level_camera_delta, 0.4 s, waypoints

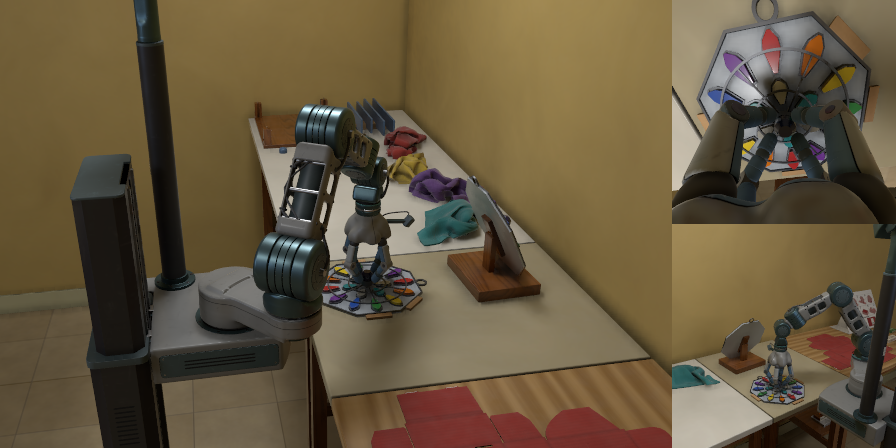R 74 839 1547, 0 100 0, -69 0 -72, 35, tips 0 -27 157, 27 0 157, 0 27 157, -27 0 157. Base. Camera 884, 0 42 91, 100 0 0

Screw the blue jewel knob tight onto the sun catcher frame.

R500499500500498500493t500505500i496500500m500495500r504500500 B500500500
